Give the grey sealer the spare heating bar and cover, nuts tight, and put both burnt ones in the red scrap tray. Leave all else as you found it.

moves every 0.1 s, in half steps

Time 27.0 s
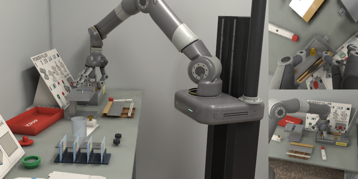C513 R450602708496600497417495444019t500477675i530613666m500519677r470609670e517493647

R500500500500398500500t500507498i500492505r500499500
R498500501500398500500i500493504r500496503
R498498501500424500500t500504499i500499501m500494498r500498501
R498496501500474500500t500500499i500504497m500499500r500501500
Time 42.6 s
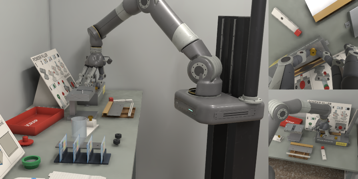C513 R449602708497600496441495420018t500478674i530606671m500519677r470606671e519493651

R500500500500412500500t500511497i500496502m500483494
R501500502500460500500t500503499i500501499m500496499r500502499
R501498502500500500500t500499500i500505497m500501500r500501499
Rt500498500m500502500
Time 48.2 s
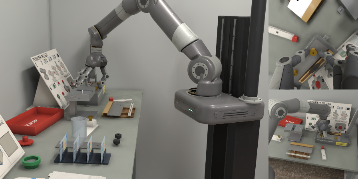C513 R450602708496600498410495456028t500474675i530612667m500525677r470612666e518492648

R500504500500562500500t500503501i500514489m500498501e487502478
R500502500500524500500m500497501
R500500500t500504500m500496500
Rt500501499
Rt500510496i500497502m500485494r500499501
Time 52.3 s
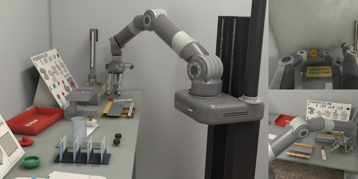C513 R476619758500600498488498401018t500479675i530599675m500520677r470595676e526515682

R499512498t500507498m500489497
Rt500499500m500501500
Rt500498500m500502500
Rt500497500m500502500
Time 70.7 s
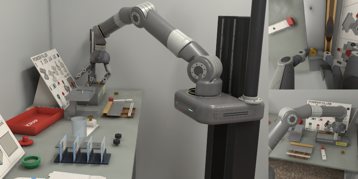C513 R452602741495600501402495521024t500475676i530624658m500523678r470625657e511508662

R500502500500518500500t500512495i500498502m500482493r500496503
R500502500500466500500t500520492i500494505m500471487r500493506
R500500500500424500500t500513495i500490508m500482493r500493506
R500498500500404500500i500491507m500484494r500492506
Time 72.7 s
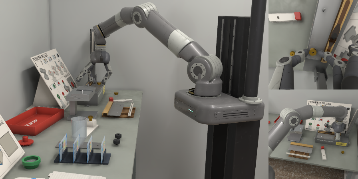C513 R451602741495600499400495497028t500473675i530619661m500524677r470620662e512509664

R500502500500586500500t500503501i500509493m500497501r500509492
Rt500501500m500500501r500503497
R502502499500492500500t500511496i500497502m500485494r500502498
R500502500500444500500t500520492i500494506m500471486r500498501
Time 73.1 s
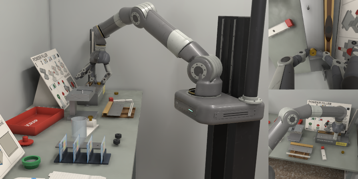C513 R451603740495600500401495514019t500477675i530622659m500519677r470619662e511509662

R500500500500410500500t500519492i500493506r500494505
R501498502500400500500t500519493i500492506m500473488r500494505
R501498502500400500500t500518493i500492506m500475489r500495503
R500498500500402500500t500517494i500492506r500496503
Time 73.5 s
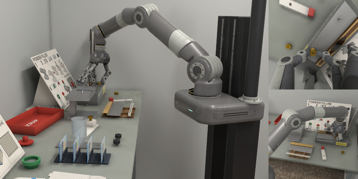C513 R452603740496600497419495442018t500478675i530613666m500519677r470610669e514510667

R498498501500402500500t500516494i500492505m500476490r500496503
R498498501500402500500i500492505m500477490r500495503
R498498501500402500500t500515495i500493504m500478491r500498501
R498498501500424500500t500508498i500499501m500488496r500501499
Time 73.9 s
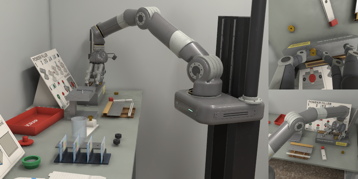C513 R452602741499600495478495402018t500478675i530604672m500519677r470606671e517512672

R498496501500472500500t500501500i500504498m500498500r500504498
R500496500500522500500t500498500m500501500r500502499
R500498500500566500500t500497499m500502499
R500498500501592502500t500496499m500502499
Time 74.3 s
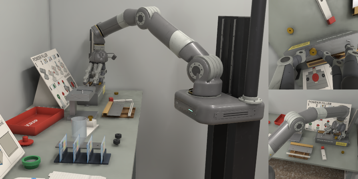C513 R451602741498600495454495412024t500475675i530609670m500522677r470610669e517512672

R500498500501598502500
R501498497500598500500e485488474
R502500499500598500500t500499500i500505496m500502500r500505496
R499500498500598500500t500500501i500516487m500500501r500515487
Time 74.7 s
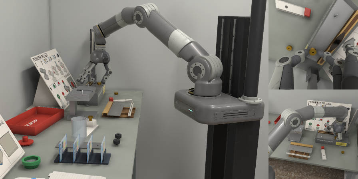C513 R451602741495600499405495468028t500473675i530611668m500524677r470611668e514509666

R502500499500598500500t500502501m500498501r500515488
R499502498500598500500
R499502498500566500500t500503501m500497501
R500502500500518500500t500500501i500501499m500499500
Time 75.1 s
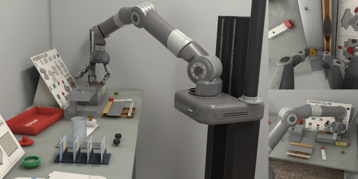C513 R451602740495600501403495524024t500474676i530624657m500522678r470625657e511508662

R501500502500466500500t500507498i500497503m500489496r500498502
R500500500500424500500t500512495i500493506m500481492r500493506
R500500500500404500500t500513495i500493506m500482493r500491508
R500498500500400500500t500511496i500492506m500484494r500491507
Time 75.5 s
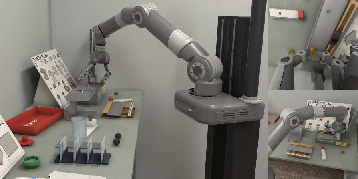C513 R451602741495600498405495468019t500477675i530618662m500519677r470618663e513509665

R500498500500400500500t500512496i500492506m500482493r500492506
R500498500500402500500i500492506r500492506
R501498502500402500500i500492505r500492505
R501498502500402500500t500511496i500492505r500494504
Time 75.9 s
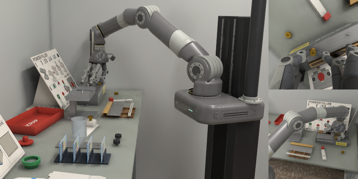C513 R451602740498600495454495411019t500477675i530608670m500519677r470608670e516511671

R501498502500408500500t500509497m500486495r500498501
R501498502500448500500t500503499i500501500m500494498r500503498
R500496500500492500500t500499500i500505497m500501500r500504498
R500496500500508500500t500498500m500501500
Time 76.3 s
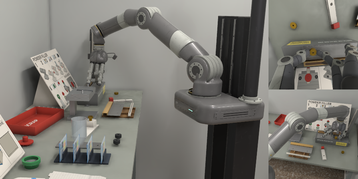C513 R451602741499600495484495401021t500476675i530608670m500520678r470609669e517512673

Rt500496500m500502500
Rt500496500m500502499
Rt500498500
R500500500500506500500
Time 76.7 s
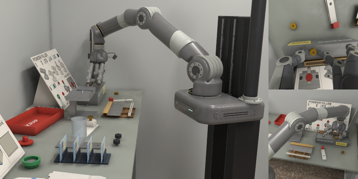C513 R451602741499600495482495402027t500473675i530610668m500523677r470611668e517512673

R500500500500538500500t500499500i500506496m500503500r500505496
R499500498500576500500i500510493m500503501r500509493
R501500497500596500500i500511492m500503501r500509493e486488476
R502498499500598500500t500499501i500508493m500502501r500509493
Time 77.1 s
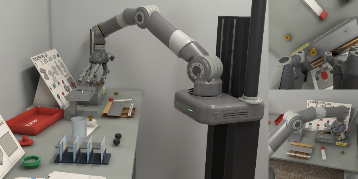C513 R451602740496600496430495428031t500472675i530620661m500526678r470619662e516511670

R500498500500598500500r500506495
R502500499500598500500i500505496
R502500499500598500500t500505500m500495500r500503498
R502500499500598500500i500504496
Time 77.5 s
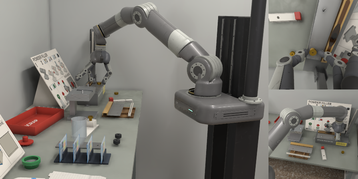C513 R451602741495600500400495497028t500473676i530624658m500524678r470624658e513509665

R500502500500586500500t500505500
Rt500505498i500499501m500494498r500500499
R500502500500492500500t500512496i500494505m500484494r500497502
R500500500500444500500t500512496i500493506m500483494r500493506
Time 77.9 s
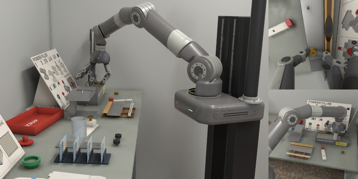C513 R452602741495600500401495515019t500477675i530621660m500520677r470618662e511509662

R500500500500410500500t500513495i500492506m500482493r500493506
R500500500500398500500i500492506r500494505
R500498500500400500500t500512496i500492506m500484494r500494504
R498498501500402500500t500511496i500492505r500495503
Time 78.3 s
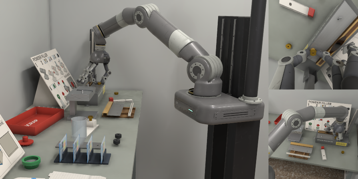C513 R452602741496600497413495450019t500478675i530613666m500519677r470611669e515509668

R498500501500402500500i500492505r500498501
R500500500500402500500i500492505
R500498500500402500500t500511497i500492505m500485495
R500498500500424500500t500506498i500497501m500491497r500503498
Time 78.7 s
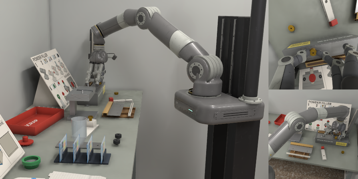C513 R451602741499600495479495402019t500478675i530602673m500520677r470604673e517512672

R500496500500472500500t500501500i500504497m500499500r500501499
R500496500500522500500t500498500m500501500
R500496500500566500500t500497500m500502500r500502499
R500498500500592500500t500496499m500503499
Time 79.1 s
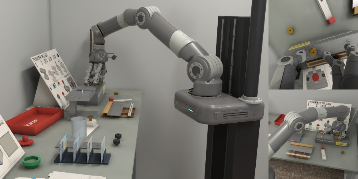C513 R451602741498600495462495408024t500476676i530606670m500522678r470600675e517512672

R499500498500598500500
R501500497500598500500t500498500i500503499m500502500r500505497e487486473
R502498499500598500500t500498501i500509494m500502501r500509494
R502500499500598500500t500501501i500517488m500500501r500520484
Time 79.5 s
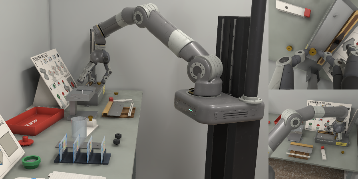C513 R451602741495600498405495468030t500472676i530613666m500525678r470609670e514509667

R500502500500598500500t500504501m500497501
R499502498500598500500m500496500r500513489
R499500498502566499500t500505499i500501499m500493498r500508493
R502502499500518500500t500513495i500498502m500480492r500503498
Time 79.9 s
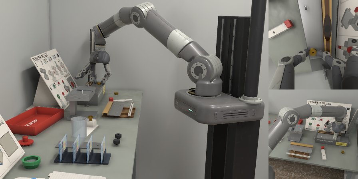C513 R451602741495600501403495525021t500476676i530623659m500520677r470620661e511508662

R500502500500466500500t500520492i500494505m500471487r500497503
R500500500500424500500t500513495i500490508m500481493r500490508
R500498500500402500500t500510497i500490508m500486495
R500500500500400500500i500492505r500492506
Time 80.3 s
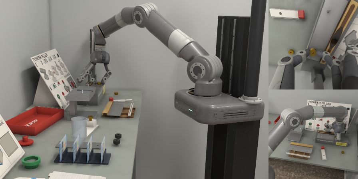C513 R451602741495600498406495468019t500477675i530611668m500519677r470612668e513509666

R500500500500402500500t500509497i500496503m500487495
R500500500500402500500i500497502m500488496
R501500502500400500500t500508497i500496503
R500500500500402500500i500499501m500489496
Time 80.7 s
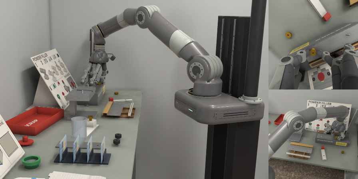C513 R451602740498600496454495411019t500477675i530606672m500519677r470609670e516511671

R498500501500408500500t500506498m500491497
R498498501500446500500t500502499m500496499
R500496500500496500500t500499500m500501500
R500496500500546500500t500498500m500501500
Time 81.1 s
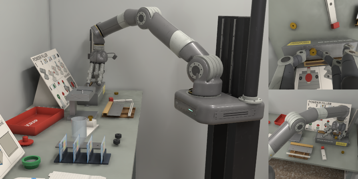C513 R451602741499600495478495403022t500476675i530606672m500521678r470609670e517512673

R500498500500582500500t500497500m500502500
R500498500500598500500t500496500m500503499e487490478
R502500499500600500500
R501500497500598500500i500503498m500502500r500501499
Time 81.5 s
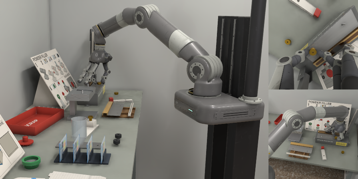C513 R451602741496600497418495443029t500472676i530606672m500524677r470609670e515510669

R502498499500598500500i500508495m500502501r500508494
R500500500500598500500t500504500i500519485m500498501r500516487
R499502498500598500500m500497501
R499502498500586500500t500504500m500496500r500512490
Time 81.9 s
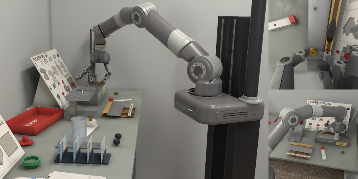C513 R451602741495600500400495506026t500474676i530621660m500523678r470618663e512509664

Rt500504499i500503497m500494498r500506494
R500502500500494500500t500512496i500496503m500482493r500501499
R500502500500446500500t500517493i500493506m500475489r500495504
R500500500500414500500t500516494i500492506m500477490r500493505
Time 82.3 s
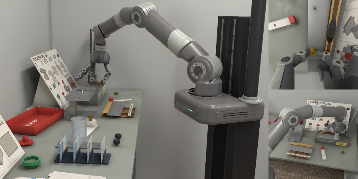C513 R451602741495600500400495507019t500477675i530621660m500519677r470618663e512509664

R500498500500402500500t500516494i500492506r500493505
R500498500500400500500i500492506m500478491r500496503
R500500500500402500500t500515495i500492505r500499500
R500500500500402500500i500492505r500501499
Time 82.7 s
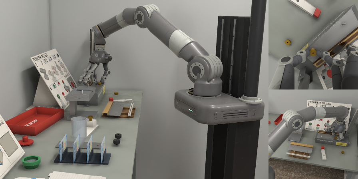C513 R451602741497600496429495429018t500478675i530609669m500519677r470606671e515510669

R500498500500402500500t500514495i500492505m500479492
R498500501500402500500i500492505m500480492r500503498
R498498501500420500500t500508498i500497502m500488496r500503498
R500496500500466500500t500501499i500503498m500498499r500501499
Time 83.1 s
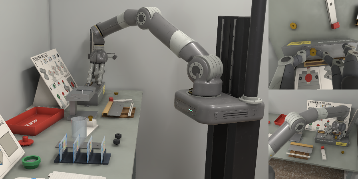C513 R451602741500600495486495401019t500477675i530602673m500520677r470604673e517512673

R500496500500502500500t500499500i500505497m500501500
Rt500497500m500502500r500502499
Rt500497500m500502500
Rt500497500i500501499m500502499
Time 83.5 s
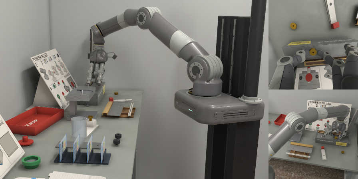C513 R451602741499600495482495402025t500474675i530607670m500522677r470603673e517512673

R500500500i500502499r500504498
R500500500500516500500t500498500i500508494m500503500r500510493
R500500500500556500500i500512491m500503501r500512491
R502500499500588500500t500498500i500513491m500503501r500509493
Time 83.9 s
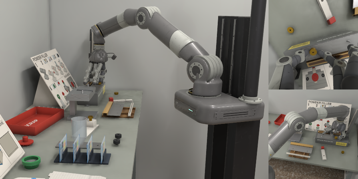C513 R451602741498600495463495407029t500472675i530613665m500525677r470609670e517512672

R502500499500598500500r500514489e488488477
R502500499500598500500i500505496
R499498498500598500500i500502498
R500500500500598500500t500501500i500503497m500499500r500507494
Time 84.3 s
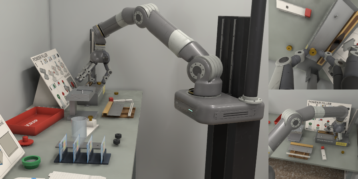C513 R451602741496600497409495458032t500471675i530621660m500526678r470621661e514509667

R500500500501596502500t500504500m500496500
R501502497500598500500
R502500499500572500500t500504500m500496500
R500502500500522500500t500499500m500500501
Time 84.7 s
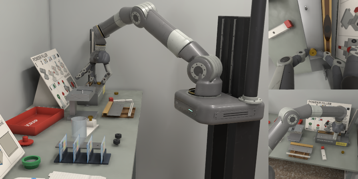C513 R451602741495600501404495526024t500475675i530621660m500522678r470624657e511508662

R500502500500472500500t500507498i500502498m500488496r500499501
R500500500500430500500t500517494i500498501m500474489r500495504
R500500500500408500500t500523491i500495504m500466483r500491507
R501498502500402500500t500521492i500493505m500471486r500492506
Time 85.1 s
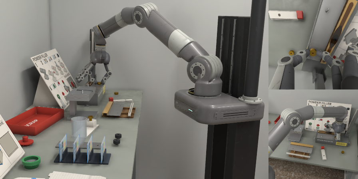C513 R451603740495600498404495472018t500478675i530614666m500518677r470618663e513509666

R501498502500402500500t500519493i500495504m500473488r500492506
R500498500500402500500t500517494i500497502m500475489r500492505
R498498501501400502500t500514495i500499500m500478491r500492505
R498498501500402500500t500512495i500499501m500480492r500492505
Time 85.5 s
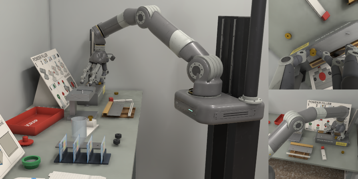C513 R452602741497600495451495413018t500478675i530608670m500519677r470608669e517511671

R498498501500404500500t500510496i500497502m500484494r500493504
R498498501500438500500t500505499i500499501m500492498r500499501
R500496500500486500500t500499500i500501500m500499500r500504497
R500496500500536500500t500498500m500501500r500505497
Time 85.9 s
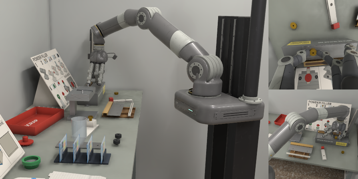C513 R452602741499600495480495402021t500476675i530609670m500521678r470607670e518512673

R500498500500578500500t500497499m500502499
R500498500500596500500t500496500m500503499e487488478
R500498500500598500500t500497500
R499498498500598500500t500499500
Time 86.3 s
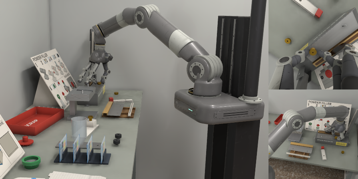C513 R451602741496600497420495440028t500473675i530608671m500524677r470609668e515510669

R502500499500598500500t500499500i500505496m500502500r500506496
R502502499500598500500t500503501i500517486m500497501r500515488
R499502498500598500500m500497501r500514489
R499502498500592500500t500504501
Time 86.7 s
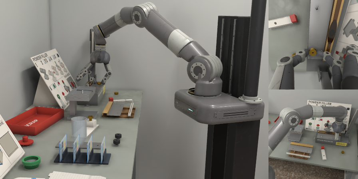C513 R451602741495600500400495502025t500474676i530616665m500523678r470621660e512508664

R502500499500554500500t500502499i500509493m500497499r500503498
R502502499500504500500t500508497i500503497m500488495r500497503
R500500500500454500500t500510496i500497502m500484494r500493506
R500500500500418500500t500511496i500492506m500483494r500493506
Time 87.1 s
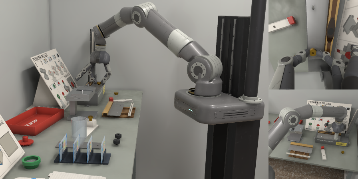C513 R451602741495600500400495502019t500477675i530619661m500519677r470620661e512508663

R500498500500404500500t500514495i500492506m500479492r500492506
R500498500500400500500t500513495i500492506m500480492r500492506
R500498500500400500500t500514495i500492505m500479492r500492506
R500498500500402500500i500492505m500481493r500492505
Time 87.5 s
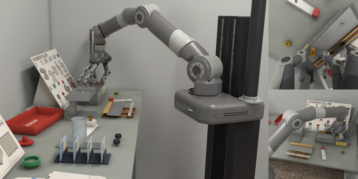C513 R451602740496600497421495439018t500477675i530610668m500519677r470612667e515510669

R501498502500402500500t500512496i500492505m500483493r500492505
R501500502500402500500t500511496i500492505m500484494r500492505
R498498501500414500500t500507498i500495502m500489496r500496503
Rt500502499i500502499m500497499r500502499
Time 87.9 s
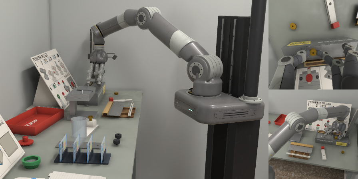C513 R451602741500600495485495401019t500477675i530601673m500520677r470603673e517512673

R500496500500508500500t500499500i500506497m500501500r500505497
R500496500500554500500t500498500m500501500r500504497
R500498500500586500500t500496500m500502500
R500500500500598500500t500496500m500502500
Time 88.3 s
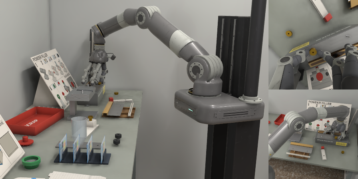C513 R451602741497600495442495419025t500474675i530607670m500523678r470607670e517511672

R502500499500600500500t500497500
R501498497500598500500i500504497m500503500r500504497e485488470
R501498497500598500500i500510492r500510493
R499500498502598499500t500504500i500517487m500497500r500517488
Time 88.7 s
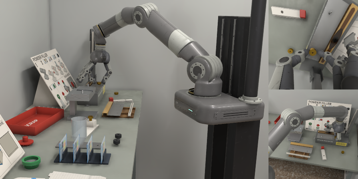C513 R451602741495600499402495481030t500472675i530613666m500525678r470614665e514509666

R503502501502598499500
R500502500500578500500m500496500
R499502498500534500500t500501500i500502498m500497499
R500502500500482500500t500508497i500497502m500487495r500497503
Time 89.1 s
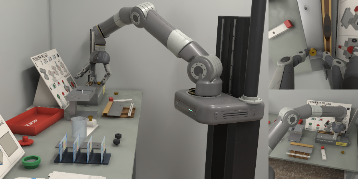C513 R451602741495600501403495523022t500475675i530624658m500521677r470624657e511509662

R500500500500436500500t500516494i500493506m500476490r500493506
R500500500500410500500t500519492i500492506m500472487
R500498500500402500500t500518493i500492506m500474488r500492506
R500498500500402500500t500517494i500492506m500475489r500492506
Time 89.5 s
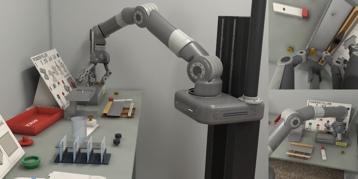C513 R451602741496600498406495466018t500477674i530616664m500518677r470617663e514509667

R500498500500402500500t500516494i500492505r500492506
R501498502498402501500i500492505m500477490r500492505
R501498502498402501500t500515495i500492505m500477491r500492505
R498498501500402500500t500514495i500492505m500478491r500492505
